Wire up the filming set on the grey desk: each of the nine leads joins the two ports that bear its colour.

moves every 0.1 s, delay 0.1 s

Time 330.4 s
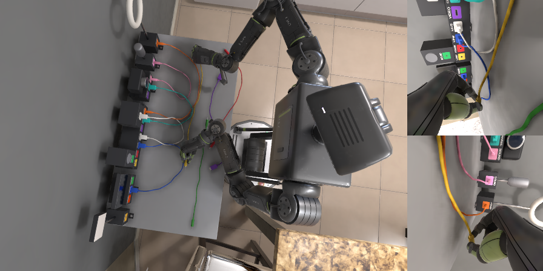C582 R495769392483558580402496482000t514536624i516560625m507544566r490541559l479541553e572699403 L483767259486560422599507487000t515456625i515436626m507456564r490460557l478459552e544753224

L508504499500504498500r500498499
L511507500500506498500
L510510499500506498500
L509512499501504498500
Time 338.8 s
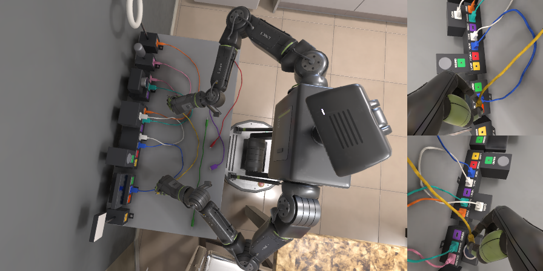C582 R465749319441560554431498428000t515537623i516560625m507544567r490541559l478541554e532703379 L455752226440573467551503414000t514464624i516442625m506455563r490457556l478458551e544728163

R481500452500487500500e478502471 L482498475502518502500
R482501453500487500500t501505499i501495499m500500499l500500499e479501471 L483500476501517503500
R486502462499490500500t501506498i501493498r499501499 L486499480500513504500
R490502472499492500500t501507498i501492498m500501498r499501498l500501498 L490499486500510503500t501492498i501507498m500499499
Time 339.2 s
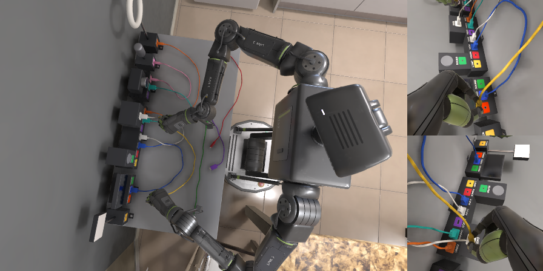C582 R456749297432560542446498416000t514537624i516560625m507544566r490542559l478541554e523703367 L446753216431571485527505404000t514464624i516443625m506455563r490457556l478458551e544713153

R492502477499493500500t501506498i501494498m500501498 L492500489500509502500t501495499i500504499m500500501
R492502478499493500500t500503499i500497499 L493501489500508502500m500500502r500500502l500501501
R492503477500494500500m500500501r500500501l501500501 L493501489500508503500m500501503r500501502l501501502
R491504476500494500500l501499501 L493501488499508503500i501506498r500501502
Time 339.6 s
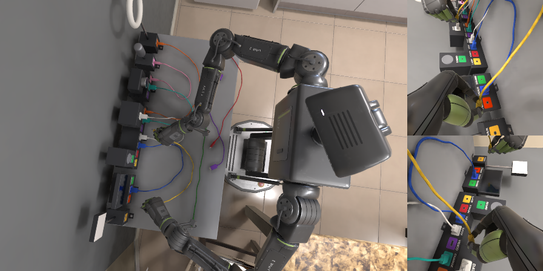C582 R451751286428561535455498411000t514537624i516560625m507545564r490542557l478541552e520704360 L442753211428569494514506401001t514464624i516442626m506455565r490457557l478459552e542708151

R491504476499493500500i501496499m500499502l501499501e491497481 L492502488499509503500
R490504476499493500500e492497481 L492502489499509503500
R487506467500491500500 L489503485499512504500e493512509
R484510458500489500500 L486505480499515505500
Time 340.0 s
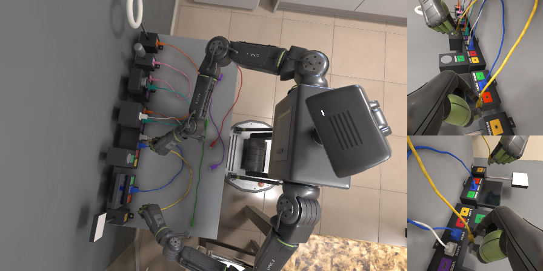C582 R446753275425561527464497407000t514537624i516560625m507544566r490542558l479541553e516704351 L438755206424565503500505400001t514465624i516442625m506456566r490458559l479459553e541711153

R482512457499488500500r500500501l500500501 L484507479499516505500
R483515461499489499500t501505499i501494498 L485512482499514505500
R486520476500493500500t501506499i501493498m500501499r500500499l500500499 L488518490499509504500
R490524490t501508498i501492498m500501498r500501498l500501498 L491522497499505502500
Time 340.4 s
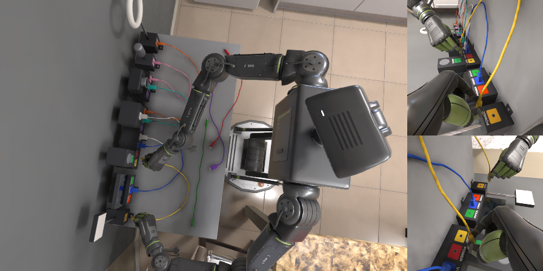C582 R438760256423561515479498402000t514537624i516559625m507544566r490542559l478541554e513706336 L430759198422560520478504402001t514465624i516442625m506456566r490458559l479459553e534719162

R494521499499499500500t501509497i501491497m500501498r500501497 L495519500
R497513502t501507497i501493497m500500498 L498512501
R500506502t500504499i500496499 L500506501
Rt500503499i500497499m500500501r500499501 L501501500
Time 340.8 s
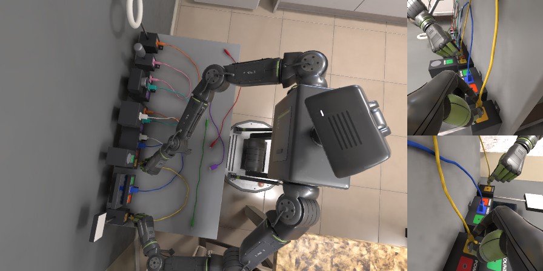C582 R435768255422562514480497402000t514537624i516559625m507545564r490543557l478542552e515710332 L428767198422559522475503403001t514465624i516442625m506456566r490458559l479459553e530722166

Rr500499502l501499501
Rm499500502l501499502
Rt501504499m499499502
hold
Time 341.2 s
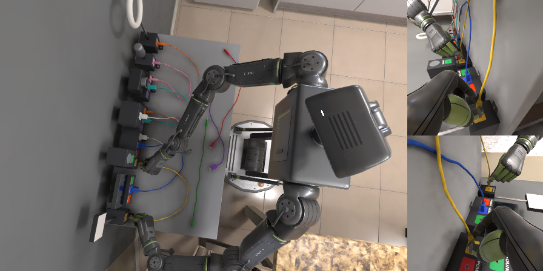C582 R435768255422562514480497402000t514537624i516559625m506544566r490542559l478541553e515711332 L428767198422559521475503403001t514465624i516442625m506456566r490458559l479459553e530721166

R501498502 L501498502
R501498503 L501497502t501494498i501504499m500500501r500500501l500500501
hold
hold
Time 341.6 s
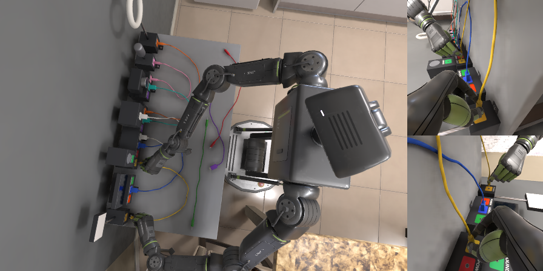C582 R435768256422562514480497402000t514537624i516560625m506544566r490542559l478541554e515710333 L427767198422559521475503403000t514464624i516442626m506456567r490458559l479459554e530721166

hold
R500499500500499498500t501506498i501494498r500500501 L498498501500498499500t501493498i501507498
R499498500500499496500t501507498i501492498m500501499r500500499l500500499 L494498501500497498500t501491497i501509497m500500498r500500498l500500499
R498497501500499495500t501508498m500501498r500501498l500501498 L494498501499498499500l500499498
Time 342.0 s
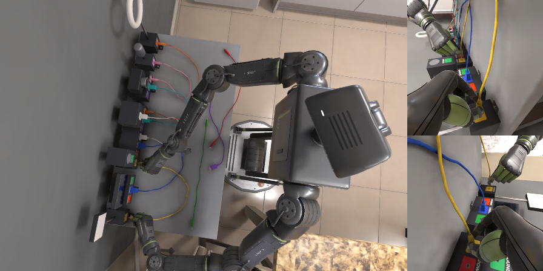C582 R434768256424564513481498402000t514537624i516559625m506544566r490542559l478541553e514708332 L426767198423560520478503403000t514464624i517442626m506456566r490458559l478460554e529721167

R498498501499500495500e496491494 L496499501m500500497r500499497
R497498501499500496500m500501498r500501498e499497494 L499498502500499500500t501491497m500499498l500499498
R497498501i501492497e500501494 Lm500499498
Re500501496
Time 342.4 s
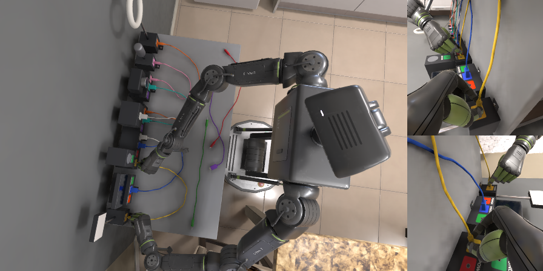C582 R433768256428568512481498402000t514537624i516559625m506545563r490543556l478541552e513706330 L425767198423561518479503402000t514464624i516442626m506455563r490457556l478458551e528721168

hold
L501498500
hold
hold
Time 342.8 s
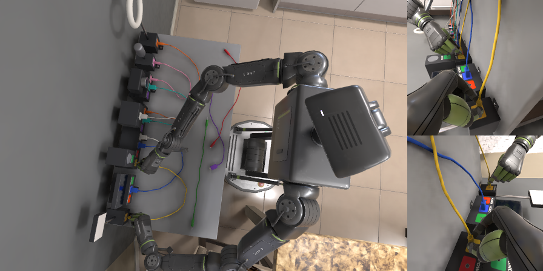C582 R433768256428568512481498402000t514537624i516559625m506545563r490543556l478541552e513706330 L425767198423561518479503402000t514464624i516442626m506455563r490457556l478458551e528721168

R498499503501500501500t501510497i502491497l500500499 L498498501t501489497i501511497
R494499505t501511496i502489496 L494497501499500501500t502487496i502512496
R492498506502499500500t501512496e499497494 L493497501498501501500i502513496
R491498507503499500500t501515495i502487495 L493498501498501501500t501485495i502516494
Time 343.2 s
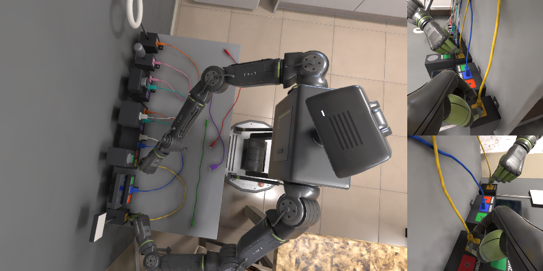C582 R431768256428568513482500402000t515537624i516558625m506545563r490543556l478541551e513706329 L423766198423561518478501402000t515463624i517442626m506455563r490457556l478458551e526721169

R490499507t501517493i502484494 L492499501498501501500t501482493i502518492
R489500507502500501500t501520492i503482493 L491499501498500501500t501479492i503521491
R489500507t501523490i503480491e500500495 L491498500t502476490i504523490
R489500509502501501500t501525489i503477490e500501496 L491498501499500502500t502474489i505525489
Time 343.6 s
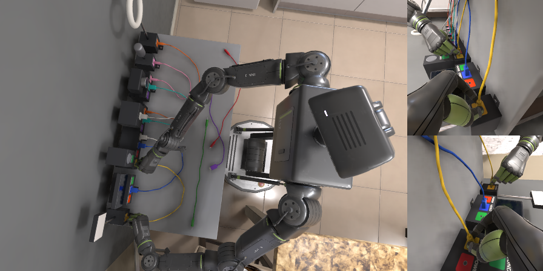C582 R430767257427567513484502401000t516538624i519557624m506545563r490543556l478541551e512705328 L422766198423561518477499403000t515463624i517443625m506455563r490457556l478458551e524720171

R489501509502501500500t501526488i502476489e501501496 L490499501t502473488i504526488
R488501509e500500496 L489500502499500501500
R487502510502501501500t502525489e500500496 L488499502t503473488i505527487
R486502510e500501496 L488499502499499501500
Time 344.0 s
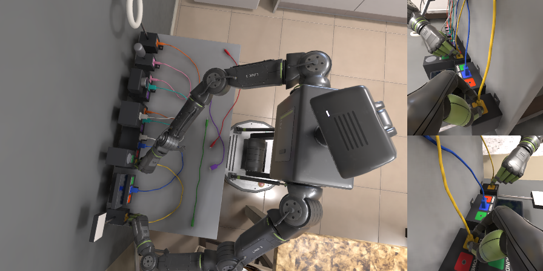C582 R430767257427567513485503401000t516538624i516557624m506545563r490543556l478541551e513705327 L422766198422560518476498403000t516463624i517443625m506455563r490457556l478458551e523720172

Re501503497 L488500502
R488503508499502501500 L490501502501498501500
R494503505497503500500e505513503 L495502502503497500500
R499502502496504500500 L500502502504497499500
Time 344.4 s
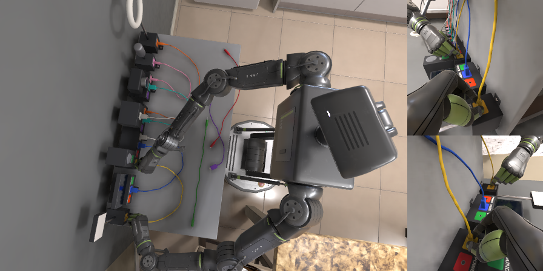C582 R430767256427568512484501401000t517538624i516557624m506545563r490543556l478541551e514708328 L422766198422561518477500403000t516463624i516443625m507455563r490457556l478458551e523720171

R499502502497503501500 L500501502503498499500
hold
R498500504
hold
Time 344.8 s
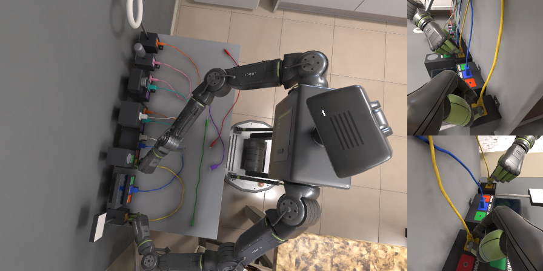C582 R430768256427568512482498402000t516538624i516557624m506545563r490543556l478541551e515712329 L422766198423561519478503402000t516463624i516443625m507455563r490457556l478458551e525721170

Rt503526488i505476488 L497499502
R494500505 L495498502500499501500
R492500506501501500500t503527488i505475488 L493498502t503472487
R491499507 L492497501i506527486
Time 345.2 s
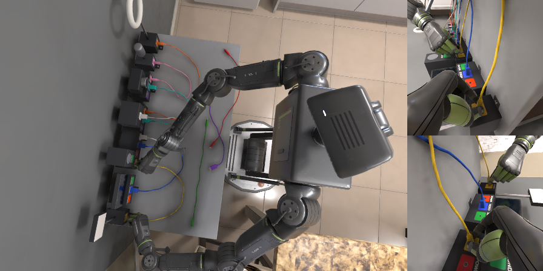C582 R430768256427568512482498402000t517538624i516557624m506545563r490543556l478541551e515711328 L422766198423561518479503402000t517463624i516443625m507455563r490457556l478458551e524721171

R490500508 L491498501
R489501509t502527487 L491499502500499501500
R488502509501502501500 L490500502
R487502510 L489500501
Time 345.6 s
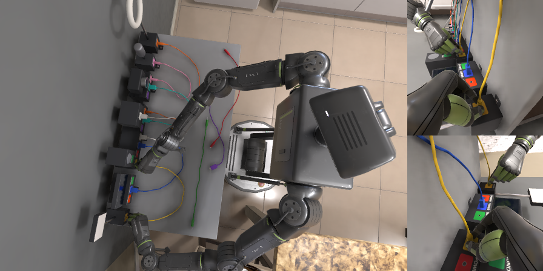C582 R430767256427567512482498402000t518538624i516557624m506545563r490543556l478541551e515710328 L422766198423561518479503402000t517463624i516443625m507455563r490457556l478458551e523721172

R486503511 L488500501
R487503510
R490503508 L491500502
R496502505500501500500 L498500501
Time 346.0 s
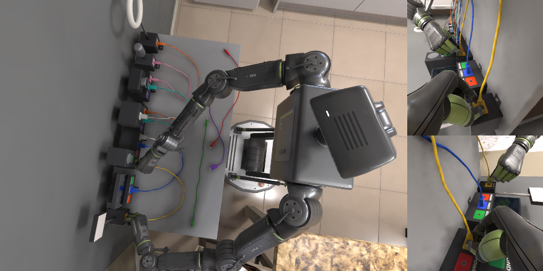C582 R429767256427567513481498402000t519538624i516557624m506545563r490543556l478541551e515710327 L421766199423561518479503402000t518462624i516443625m507455563r490457556l478458551e523720172

R501501502 L502500501500500500500
R501501502500500500500
L501499502
hold
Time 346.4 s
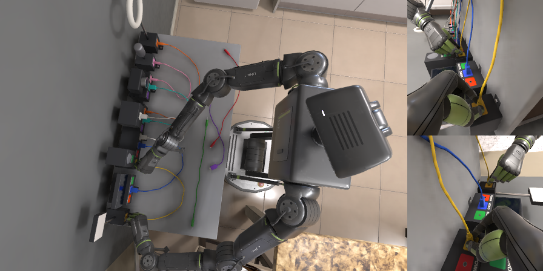C582 R429768256427568512482498402000t518538624i516557624m506545563r490543556l478541551e515711329 L421766199423561519479503402000t517463624i516443625m507455563r490457556l478458551e524721171

hold
R500499502t501521492i504481492 Lt502478491i504521491
R500498500t500507498i501493498 L501497502t500493498i501507498
R502494499t500499500i498501500 L502493502t500501500i500499500e501495495
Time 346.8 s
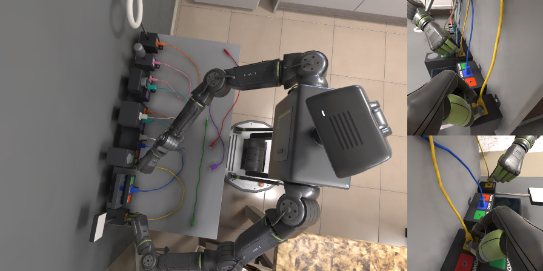C582 R429767256427568512481498402000t519537624i523557625m506545563r490543556l478541551e515711328 L422766199423561518479503402000t517464624i516443625m507455563r490457556l478458551e525721171

R506489499t499498500i494503500 L504487501t500503500i500497500
R510477499 L509477501t500503499i500496500
R516469499t499496500i499501500m500500502r500499501l500499501 L515470500t499504500m500500502r500501502l500501501
R524464499i499501500m500501504r500500503 L522465498i499498500m500500504r500501504l500500503
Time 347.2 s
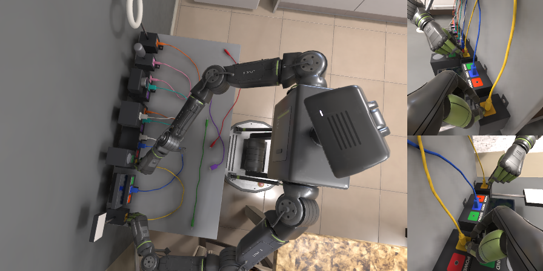C582 R433759255427568512482498402003t518534624i517560625m506545564r490543556l478541551e514709333 L425758199423561518479503402005t517467624i516439625m507455563r490458557l478459551e529717164

R529464499t498497500i499502500m500499505r500499504l500499504 L527464497t498502500i499498500m500500505l500501504
R530467498m500498507r500497504l501499503 L528467497m500503506r500501506
R528473498t498499500r500498505l501499506 L526474497m500501506l501502505
R521481499m500499504r500500504 L519482498m500500505r500501505l501502503
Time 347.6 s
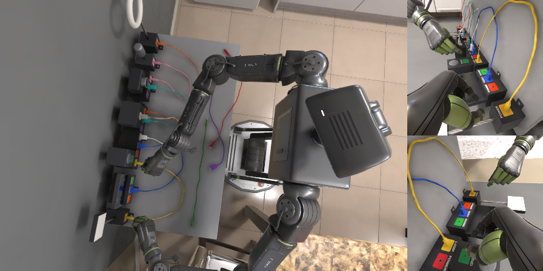C582 R445746254427567512482498402006t516532624i516562625m506543571r490540562l478539555e514706341 L436745196423561518479503402007t515469624i515437625m507457570r490459563l478460556e540710153

R513489500i499501500m500500502r500501503l501500504e498493503 L512488500r500500502l501501503
R507495501m500500502r500500502e498495500 L506494501m500500502r500500501
hold
Rr500499501 Ll500500501
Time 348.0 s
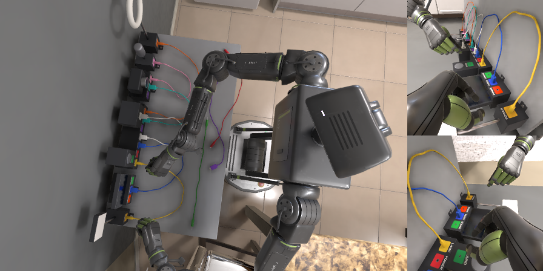C582 R448743254427568512481498402007t515531624i515563625m506543574r490541565l479539559e514705342 L439742196423561518479503402007t515469624i515437625m507457574r490459566l479461559e543707151

hold
B500499500
B497493500
R501498501 B492481500
B486468500
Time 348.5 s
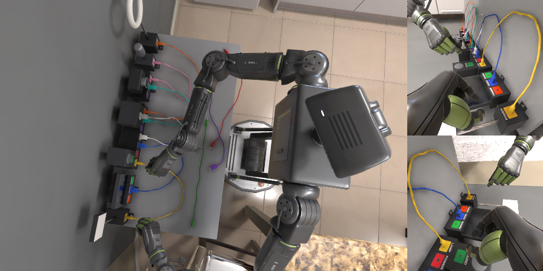C582 R449743255428568513481498402007t515531624i515563625m506543574r490540566l479539559e516705346 L440743197423561519479503402007t515469624i515437625m507457574r490459566l479461560e545707154

B481457500
L504495505499500501500 B477449500
B476446500
B476446500
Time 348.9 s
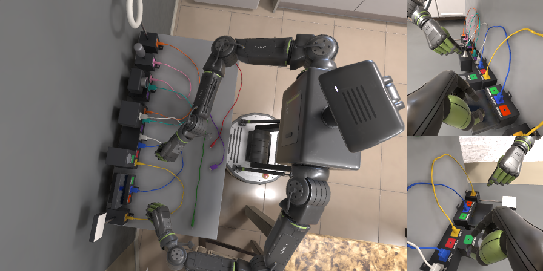C582 R461742274427568512481498402007t515531624i515563625m506543574r490540566l479539559e528705365 L452742216423561518479502402007t515469624i515437625m507457574r490459566l479461560e557707173

B478451500
B482459500
B487471500
B493484500
